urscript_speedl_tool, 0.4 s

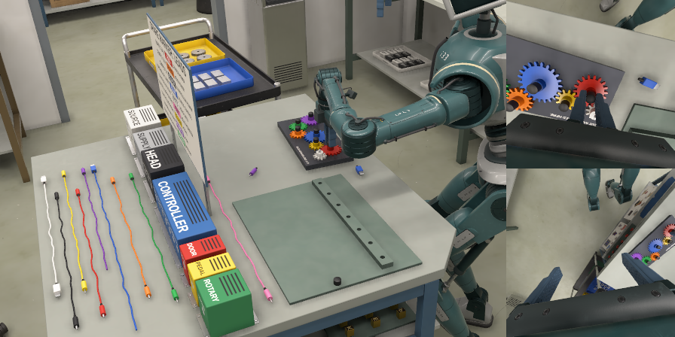R 382 634 1999, 0 100 0, -38 0 -92, 110. L 162 929 1652, 0 100 0, 31 0 -95, 17. Base. Camera 986, -4 52 85, 100 8 0

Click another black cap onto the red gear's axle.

speedl(in_tool([0.000, 0.000, 0.000, 0.00, 0.00, 0.00]), a=5) # right
rq_move(0) # right
speedl(in_tool([0.000, 0.000, 0.021, 0.00, -0.01, 0.00]), a=5) # left
rq_move(255) # left
set_base([0.000, 0.000, 0.000])
